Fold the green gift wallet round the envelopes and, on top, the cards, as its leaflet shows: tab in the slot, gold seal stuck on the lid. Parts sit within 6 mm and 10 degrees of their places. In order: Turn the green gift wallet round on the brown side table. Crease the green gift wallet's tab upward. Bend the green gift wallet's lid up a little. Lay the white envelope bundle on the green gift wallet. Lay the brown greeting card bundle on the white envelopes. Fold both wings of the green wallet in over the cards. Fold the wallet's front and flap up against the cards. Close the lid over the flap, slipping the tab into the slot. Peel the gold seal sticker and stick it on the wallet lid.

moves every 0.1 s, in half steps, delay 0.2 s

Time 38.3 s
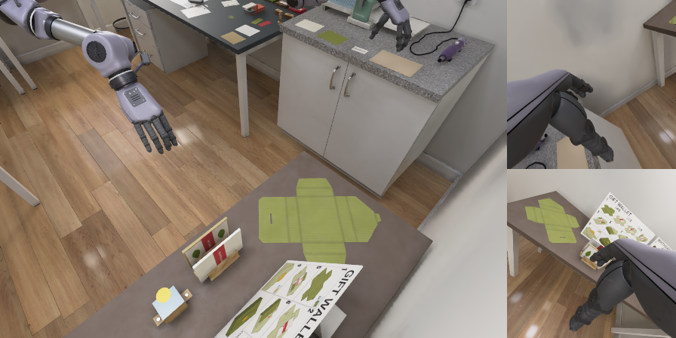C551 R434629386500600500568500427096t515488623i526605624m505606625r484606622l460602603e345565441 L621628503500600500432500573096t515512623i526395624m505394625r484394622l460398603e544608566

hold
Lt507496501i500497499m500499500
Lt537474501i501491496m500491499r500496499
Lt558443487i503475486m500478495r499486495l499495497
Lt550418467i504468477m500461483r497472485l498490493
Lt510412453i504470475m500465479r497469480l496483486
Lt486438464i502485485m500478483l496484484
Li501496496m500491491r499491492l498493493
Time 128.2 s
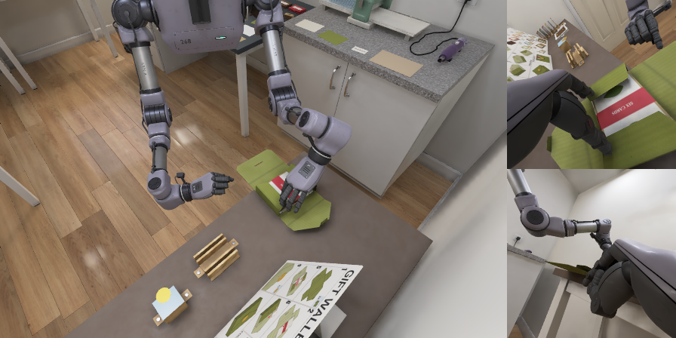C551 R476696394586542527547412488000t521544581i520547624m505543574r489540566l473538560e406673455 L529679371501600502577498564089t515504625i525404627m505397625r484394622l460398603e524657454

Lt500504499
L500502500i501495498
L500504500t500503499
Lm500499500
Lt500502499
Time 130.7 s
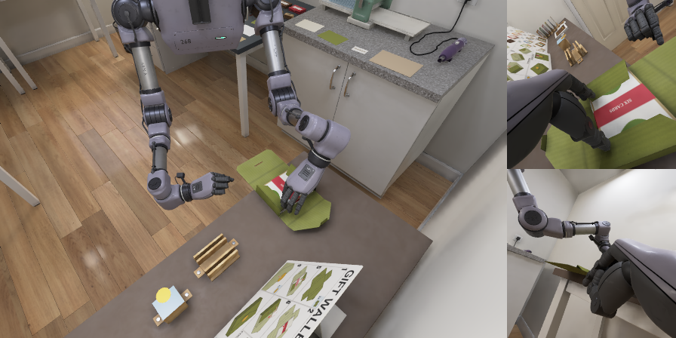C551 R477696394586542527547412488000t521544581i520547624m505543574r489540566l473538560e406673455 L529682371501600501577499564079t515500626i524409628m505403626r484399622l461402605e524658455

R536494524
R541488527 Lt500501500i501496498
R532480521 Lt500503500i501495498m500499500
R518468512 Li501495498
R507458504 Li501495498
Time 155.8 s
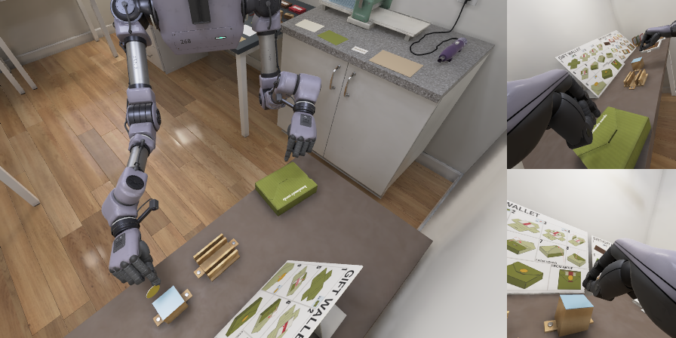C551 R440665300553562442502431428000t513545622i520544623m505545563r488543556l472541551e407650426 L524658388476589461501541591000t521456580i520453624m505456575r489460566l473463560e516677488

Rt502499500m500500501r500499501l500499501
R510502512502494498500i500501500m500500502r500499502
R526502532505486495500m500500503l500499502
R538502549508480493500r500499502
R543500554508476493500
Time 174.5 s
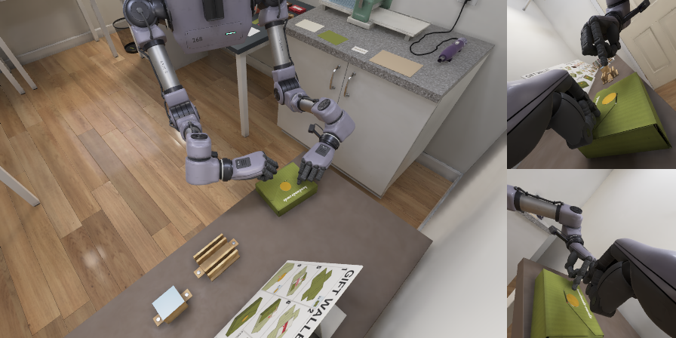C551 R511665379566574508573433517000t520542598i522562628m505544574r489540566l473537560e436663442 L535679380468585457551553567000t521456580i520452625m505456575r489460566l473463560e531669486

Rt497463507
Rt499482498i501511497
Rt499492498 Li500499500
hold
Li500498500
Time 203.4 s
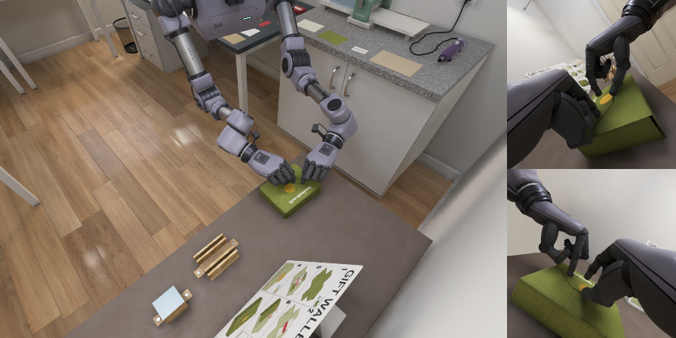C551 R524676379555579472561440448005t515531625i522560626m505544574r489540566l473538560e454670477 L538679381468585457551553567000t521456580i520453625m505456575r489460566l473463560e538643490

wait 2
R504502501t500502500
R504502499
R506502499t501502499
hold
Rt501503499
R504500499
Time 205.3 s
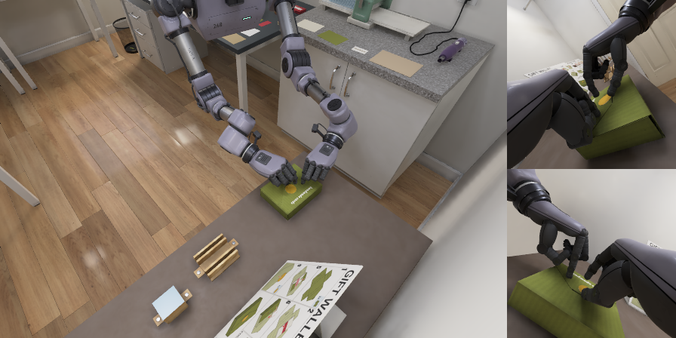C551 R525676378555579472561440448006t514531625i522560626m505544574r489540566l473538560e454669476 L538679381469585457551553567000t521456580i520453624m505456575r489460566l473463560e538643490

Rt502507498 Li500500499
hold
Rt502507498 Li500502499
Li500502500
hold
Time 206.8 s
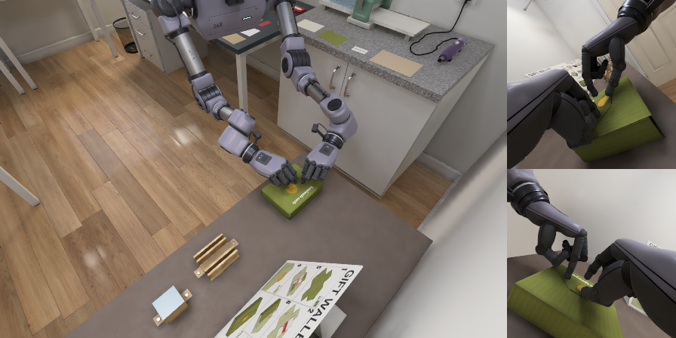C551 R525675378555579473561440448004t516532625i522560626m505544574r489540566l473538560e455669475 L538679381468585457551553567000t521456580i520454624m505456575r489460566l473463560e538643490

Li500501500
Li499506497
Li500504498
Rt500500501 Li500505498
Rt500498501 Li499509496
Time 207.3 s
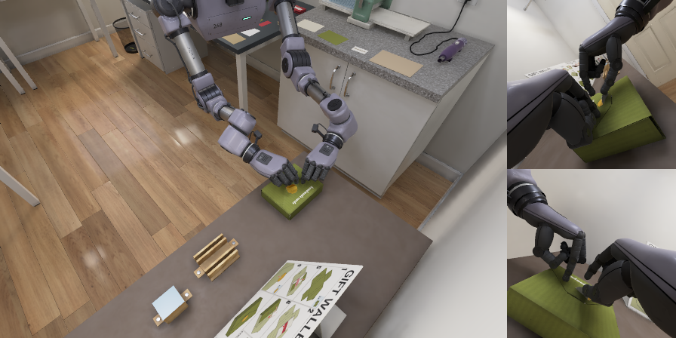C551 R526674377555579472561440448000t516537623i522560626m505544574r489540566l473538560e455668475 L538679381468585457551553567000t521456580i520454623m505456575r489460566l473463560e538643490

Li500506498
R500502502t500497500 Li499508496
Rt499497500 Li499510495
R499504504t499497500
Rt499497501
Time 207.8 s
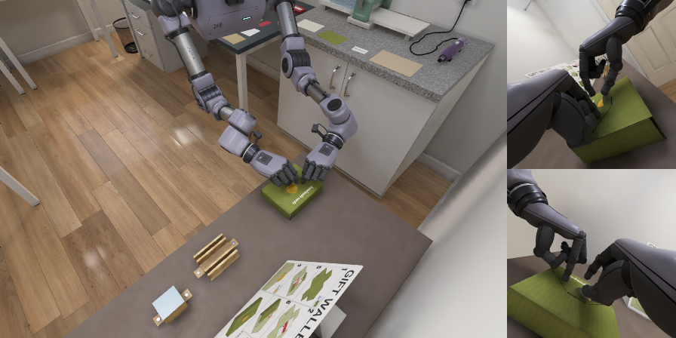C551 R526674377555579472561440448001t516536624i522560626m505544574r489540566l473538560e455668475 L538679381468585457551553567000t521456580i520456623m505456575r489460566l473463560e538643490

R499502504
Li499509495
hold
hold
R502502500
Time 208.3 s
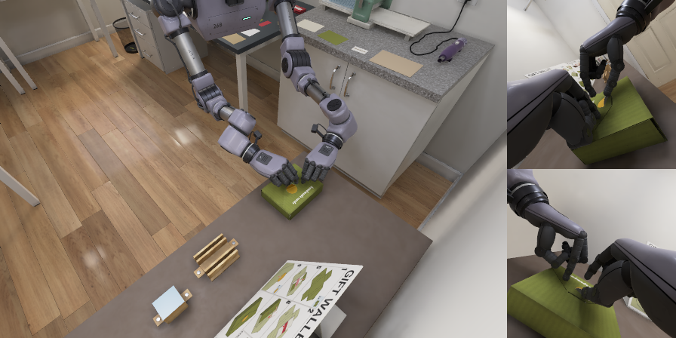C551 R526675377555579472561440448005t515532624i522560626m505544574r489540566l473538560e455669475 L538679380468584457551554567000t521456580i520457623m505456575r489460566l473463560e538643490

R502502498
R501500496
R501500496
R499502496
R498504498
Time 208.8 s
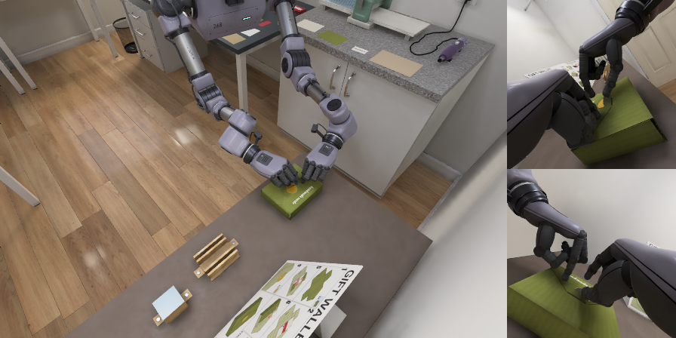C551 R526675377555579472561440448004t515532624i522560626m505544574r489540566l473538560e455668475 L538679380468584457551554567000t521456580i520458622m505456575r489460566l473463560e538643490

R498504500t499499500
R496506501502502500500
R496506501508508502500
R498504502516516503500t500501500
R500502500524522503500t500501500
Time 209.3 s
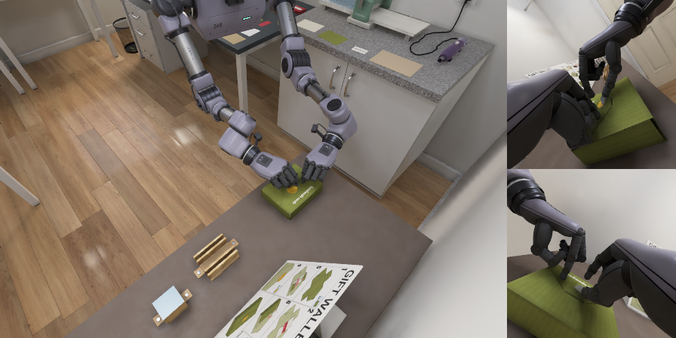C551 R526675375555579473560440448005t515532624i522560626m505544574r489540566l473538560e455668474 L538679380468584457551554567000t521456580i520458622m505456575r489460566l473463560e538643490

R500504498526524504500
R500504498525526505500
R500504500527526506500
R498502500527526506500
R498502498527526506500
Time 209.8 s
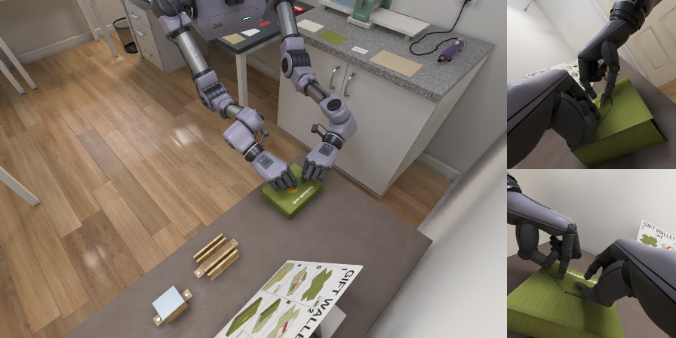C551 R525676375548585479550454426004t515532624i522560626m505544574r489540566l473538560e461666475 L538679380468584457551554567000t521456580i520458622m505456575r489460566l473463560e538643490

R498504498525526505500
R498504498525526505500
R498504498527526506500
R498504498527526506500
R498504498527526506500
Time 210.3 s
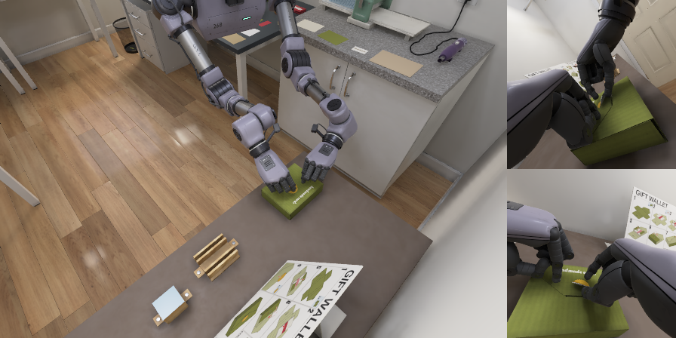C551 R524677374540591492530479407004t515533624i522560626m505544574r489540566l473538560e468660472 L538679380468584457551554567000t521456580i520458622m505456575r489460566l473463560e538643490

R498504498525524505500
R498502498523522505500
R498504500522520505500
R498504502514512503500
R500504502
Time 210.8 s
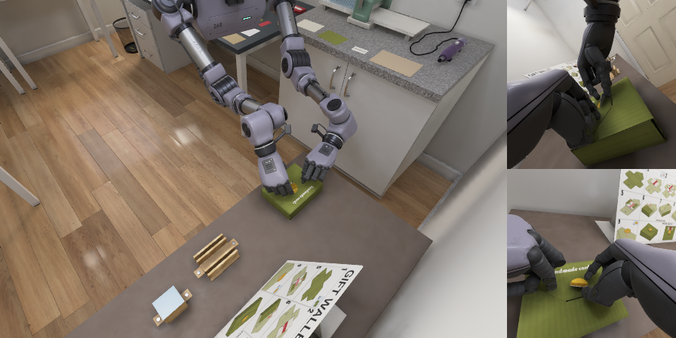C551 R524678374535593504510501401004t515533624i522560626m505544574r489540566l473538560e471655468 L538679380468584457551554567000t521456580i520458622m505456575r489460566l473463560e538643490

R500504502
R500504502500500500500
hold
Ri500501500
hold
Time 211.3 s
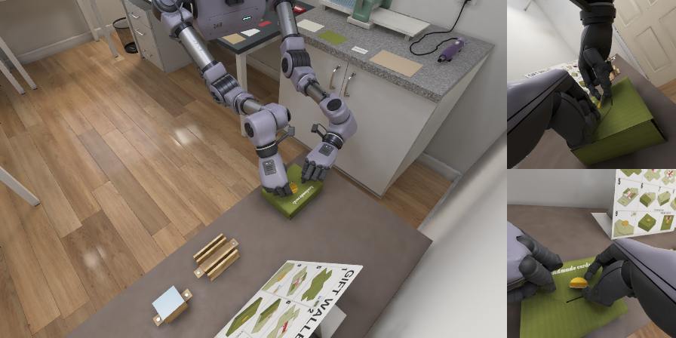C551 R523678373535593508505507400004t515533624i522560625m505544574r489540566l473538560e472653466 L538679380468584457551554567000t521456580i520458622m505456575r489460566l473463560e538643490

hold
R501500504i500502501
R502498502
R503496503
R504494501t500502500i500498500
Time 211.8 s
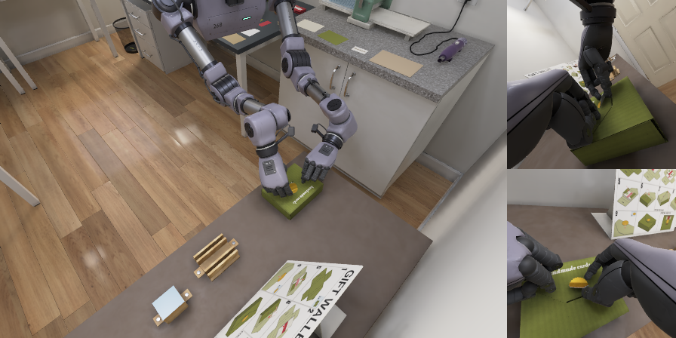C551 R523678374535593508505507400004t515533624i522560625m505544574r489540566l473538560e472653466 L538679380468584457551554567000t521456580i520458622m505456575r489460566l473463560e538643490

R501496504t500505500i499494500
R501500506t500505500i499493500
R500502508t500505500i499493500
R500500508t500505500i499493499
Rt500505500
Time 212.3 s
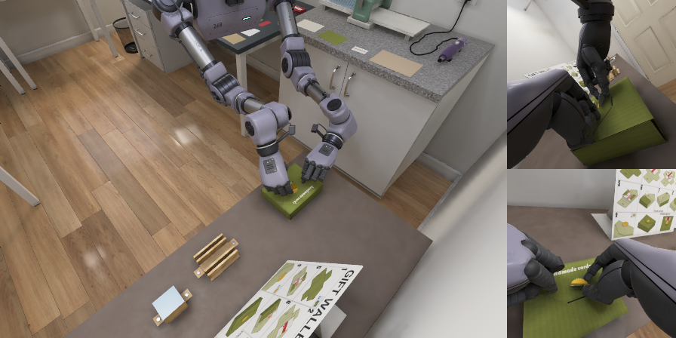C551 R524677374535593508505507400000t515536625i521557626m505544574r489540566l473538560e473653466 L538679380468584457551554567000t521456580i520459622m505456575r489460566l473463560e538643490

R499502506t501501500
R499502506t501508497i499490496m500500499r500500499l500500499
Rt502511496i499487495m500500497r500500497l500500497
Rt501509496i499489496
Rt501509497m500500497r500500497
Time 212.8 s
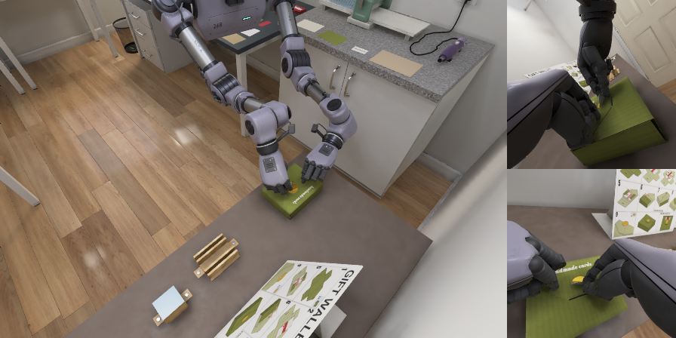C551 R524677375535593508505507400000t515540625i521551626m505544574r489540566l473538559e473653467 L538679380468584457551554567000t521456580i520459622m505456575r489460566l473463560e538643490

Rm500500497r500500497l500500498
R500498502m500500497l500500498
Rt502510497i499490496m500500497r500500497l500500498
Rm500500497r500501497l500500498
Rm500500497l500501498
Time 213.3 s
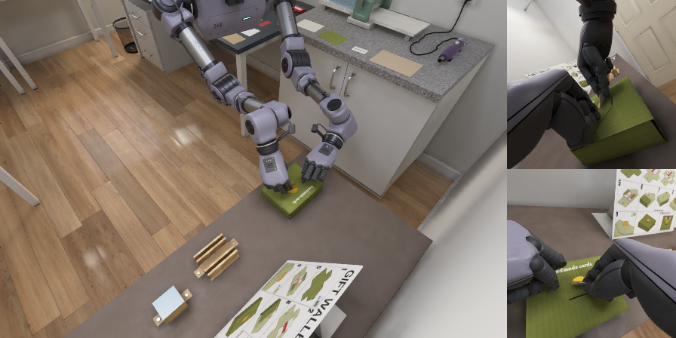C551 R524677375535593508505507400000t514541624i521550626m505544569r489540561l473538555e473653467 L538679381468584457551553567000t521456580i520459622m505456575r489460566l473463560e538643490

Rt502508497m500500497r500501498l500501498
Rm500500497r500501498l500501498
R500498498m500501498
R503496497m500501498r500501499l500501499
R503496495
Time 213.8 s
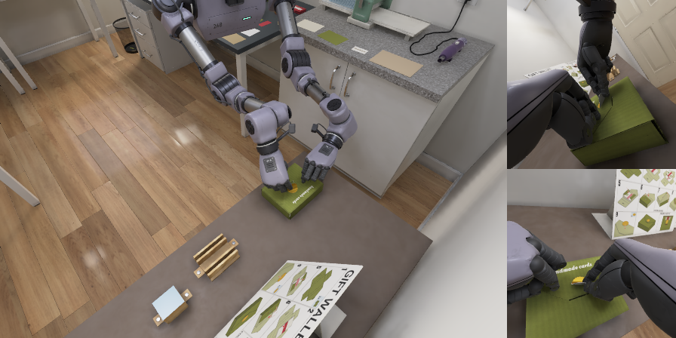C551 R524677375535593508505507400000t514541624i521550626m505544564r488541557l473539552e473653467 L538679381468584457551553567000t521456580i520459622m505456575r489460566l473463560e538643490

R503496497t502510497r500501499l500501499
R502496498t502509497i499491496
R502496500
R502496500
R502494498
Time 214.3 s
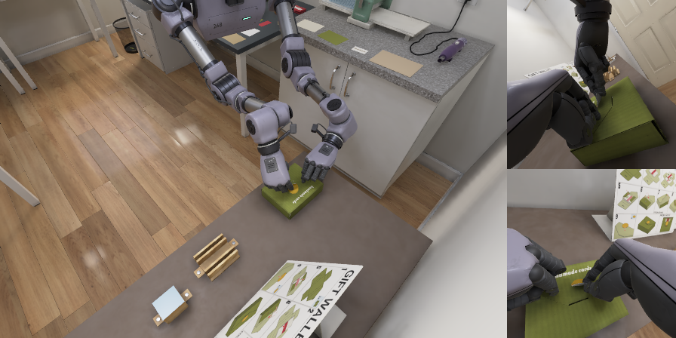C551 R525676374535593508505507400000t514541624i521550625m505545562r488543556l472540551e473652466 L537679381468584457551553567000t521456580i520459621m505456575r489460566l473463560e538643490

R504492499
R504490499
R504486501
R502482500
R502488502
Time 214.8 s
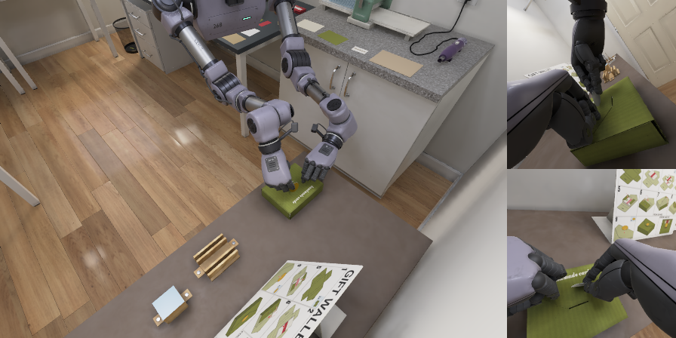C551 R525674373535593508505507400000t514541624i521550625m505545562r488543556l472540551e474650465 L538679381468584457551553567000t521456580i520459621m505456575r489460566l473463560e538643490

R502496502
hold
hold
R502504502497496495500 L503508507
R506506501491494492500 L506504510
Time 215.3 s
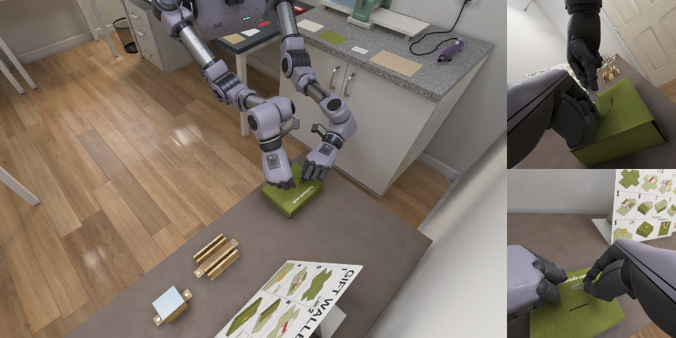C551 R526671373535593508505507400000t514541624i521550625m505545562r488543556l472540551e475649464 L537679381468584457551553567000t521456580i520459621m505456575r489460566l473463560e538643490

R505508503490492492500 L506500510502500500500
R507506504490492492500 L505498507502496500500
R508504500490492492500 L504496499502486502500
R506506499490494492500 L501494494503474505500i500495503
R506506499490494492500 L502492492503468505500i501490505
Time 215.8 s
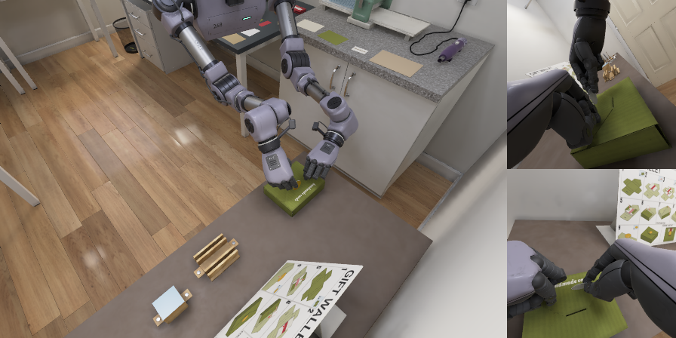C551 R528672373540591503511498401000t514541624i521550625m505545562r488543556l472540551e473652466 L539678382469585457550553569000t521456580i519465618m505456575r489460566l473463560e538644491

R506508501490492492500t503508497 L500492492503470505500i501490505
R504508501 L500496492502480502500i501493503
R500508502498498498500
R497508503 Li500499500
R495508505502500500500 L500500498i500501500
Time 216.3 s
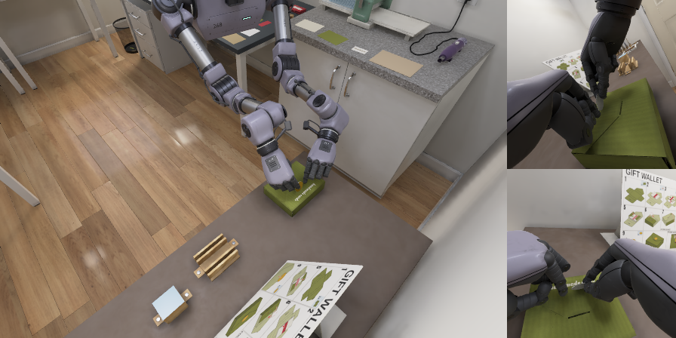C551 R529674373546589499516490402000t514541624i521550625m505545562r488543556l472540551e471656469 L539677380476585453531553579000t521456580i520453624m505456575r489460566l473463560e529650494

R494506507 Li500502500
R495506505502500502500 L498500498i500501500
R495508505502500502500 Li500499500
R497508505503500503500 L498500498
R497508505
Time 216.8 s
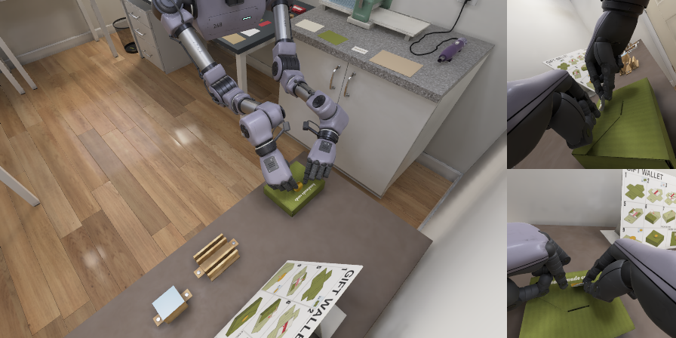C551 R528676374545589500516492402000t514541624i521550625m505545562r488543556l472540551e471657470 L539677379476585453531553579000t521456580i520454624m505456575r489460566l473463560e529650494

R497508503502500502500 L498500498
R498508502502500502500 L498502498i500498501
R498508502
R500504500502500500500
R500502500 L500500498
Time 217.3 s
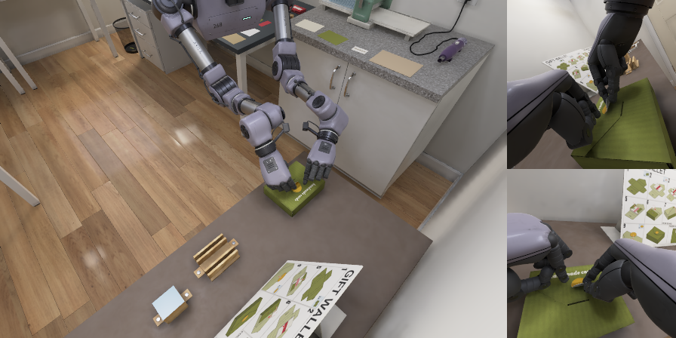C551 R527678375543590501516494402000t514541624i521550625m505545562r488543556l472540551e470657471 L539677379476585453531552579000t521456580i520454624m505456575r489460566l473463560e529649494

Rt503508498
Rt503509497i499489496
Rt504511497i499487495
Rt504513495i499485493
Rt504516494i499483492
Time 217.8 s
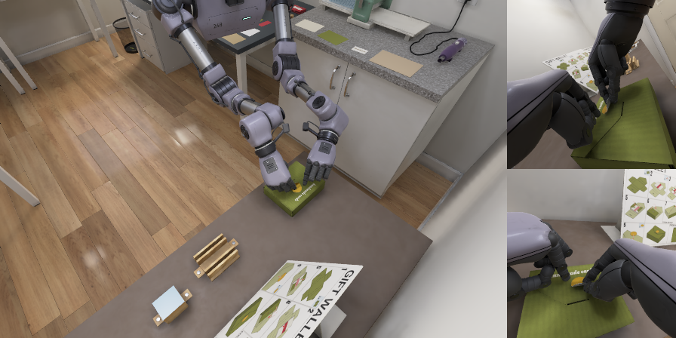C551 R527678375543590502516495402000t514541624i521550625m505545562r488543556l472540551e470657470 L539677378476585453531553579000t521456580i520453625m505456575r489460566l473463560e529649494

R502502502t504518493i498481491
R505500505t504519492i498480490
R505500505
R507502508t505516494i499484492
R505502505t505510497i499490496
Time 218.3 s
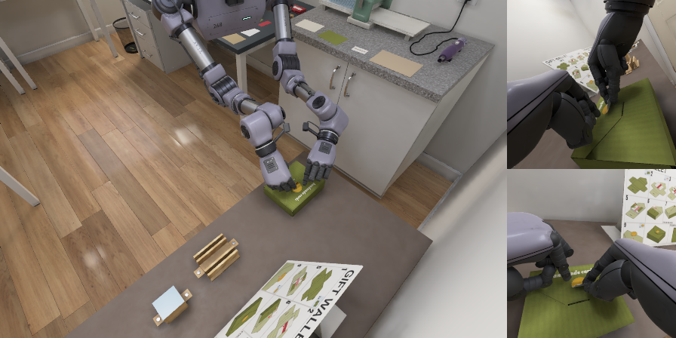C551 R527678376543590502516495402000t513542624i520548625m505545562r488543556l472540551e471657470 L539677378476585453531553579000t521456580i520453625m505456575r489460566l473463560e529649494

R505502505t505508497i499491496
Rt505507498
Rt505510497i499489495
Rt505512496i499489495
R500504502t505515495i499488495
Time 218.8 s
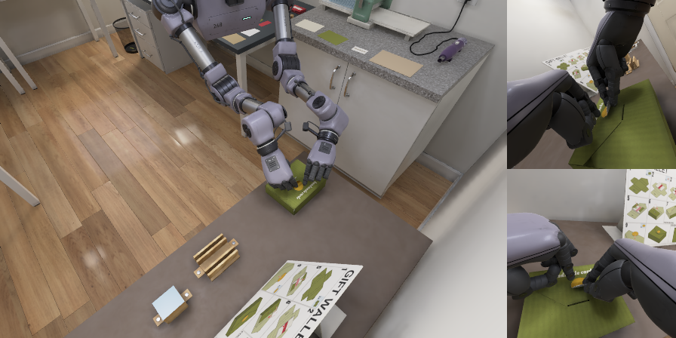C551 R528678377543590502516494402000t514540624i520548625m505545562r488543556l472540551e471657472 L539677378476585453531553579000t521456580i520453625m505456575r489460566l473463560e529649494

Rt506517494i499485493
Rt506518493i499482491
Rt506519492i499481490 L502500502
L507502508
L511504515
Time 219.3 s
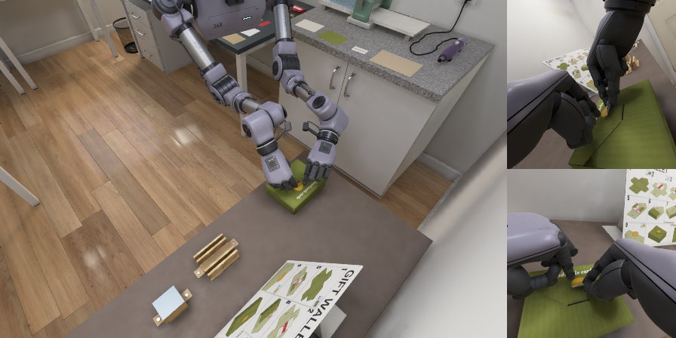C551 R528678377543590502516494402000t514541624i520548625m505545562r488543556l472540551e471657472 L539677378476585453531553579000t521456580i520453625m505456575r489460566l473463560e529649494

L513504517
L513504515
L510506508
L503508505
L500508502
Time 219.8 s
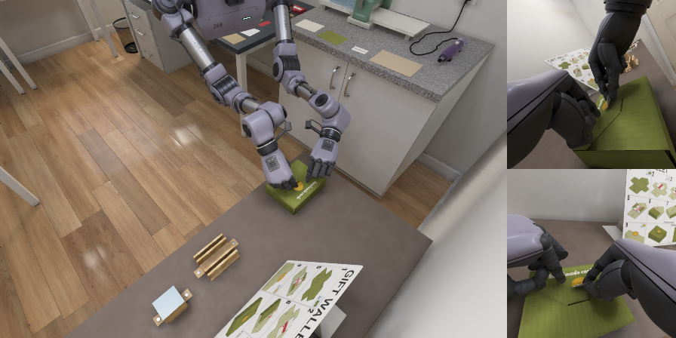C551 R528678377543590502516495402000t514542624i521548625m505545562r488543556l472540551e471657472 L542678382476585453531553579000t521456580i520453625m505456575r489460566l473463560e530652496

R500502500 L500508502
R502498498 L502506500
R503494497
R503490495t506515494i499484492
R505488495t506509497i499490496
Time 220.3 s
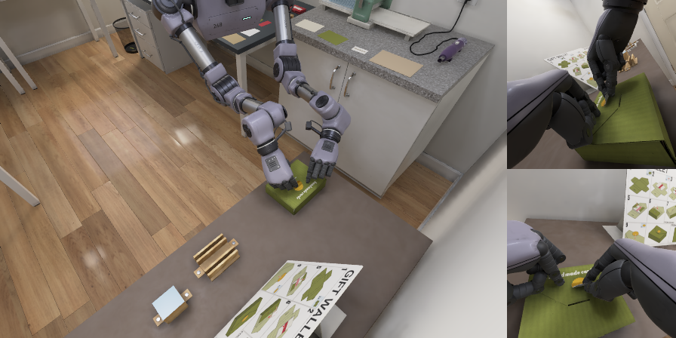C551 R529678377543590502516495401000t513542624i521548625m505545562r488543556l472540551e472657472 L542679382476585453531553579000t521456580i520453625m505456575r489460566l473463560e531652496

R506488493t506507498i499492497
R508488493
R508490493i499490496
R508492493i499491496
R505490497
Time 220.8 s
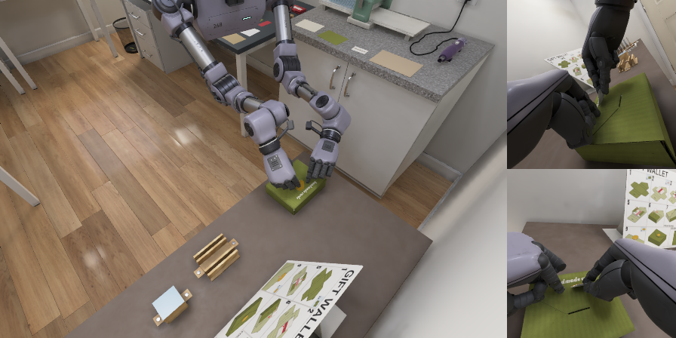C551 R530675375543590502516495402000t514541624i521549625m505545562r488543556l472540551e473655469 L542679382476585453531553579000t521456580i520453625m505456575r489460566l473463560e531652496

R504488499 Li500501500
R507492506
R509496508
R507504508
R503508505
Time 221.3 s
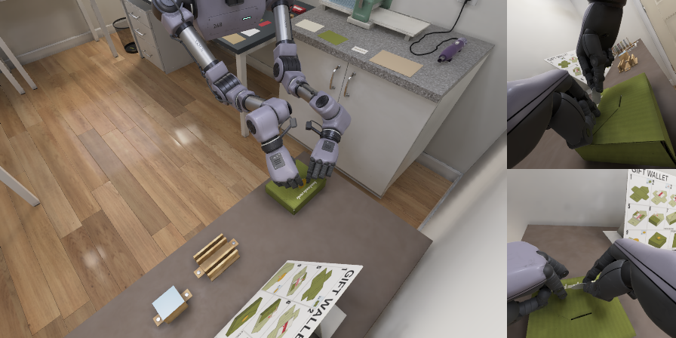C551 R532672375543590502516494402000t515541624i521549625m505545562r488543556l472540551e474654469 L542679382476585453531553579000t521456580i520453625m505456575r489460566l473463560e531652496

R499510504 Li500502499
R497510505
R494510507 Li500503499
R492510509 Li500500501
R492508509 Li500501500
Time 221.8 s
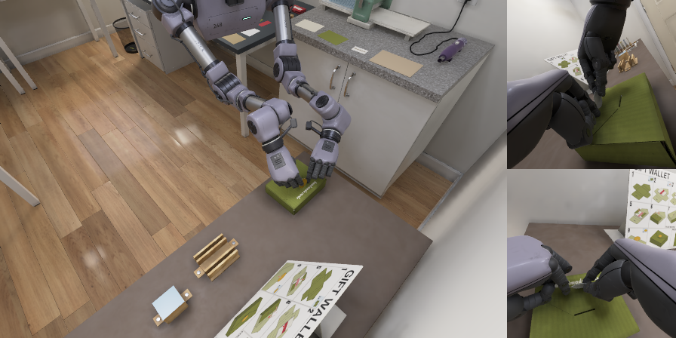C551 R532675377543590502516494402000t515541624i521549625m505545562r488543556l472540551e474655471 L542679382476585453531553579000t521456580i520453625m505456575r489460566l473463560e531652496

R494510507 Li500502499
R497508505
R497508503
R497510503 Li500503499
R497510503
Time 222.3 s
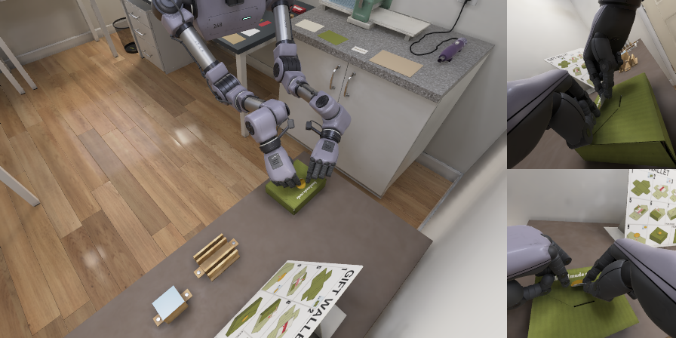C551 R530677378543590502516494402000t515541624i521549625m505545562r488543556l472540551e473656472 L542679382476585453531553579000t521456580i520453624m505456575r489460566l473463560e531652496

hold
Li500502499
hold
hold
L500498500i500501500
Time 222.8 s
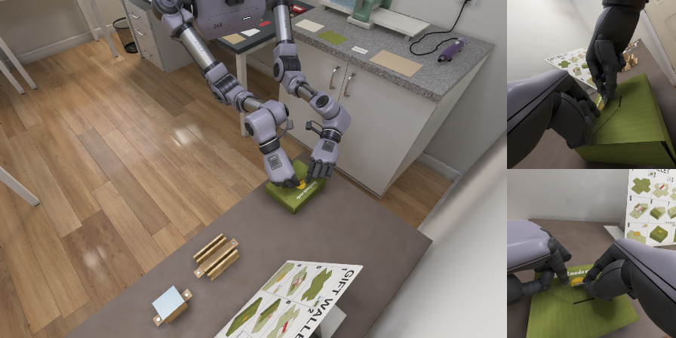C551 R530678378543590502516494402000t515541624i521549625m505545562r488543556l472540551e473657473 L542679382476585453531553579000t521456580i520453624m505456575r489460566l473463560e531652496

L498492500i500500501
Rt503511496i499489495 L495490497i500501500
Rt504512495i499486494 L491492492
Rt504514494i499484493 L488496489
Rt505516494i499483492 L486498487i500499500
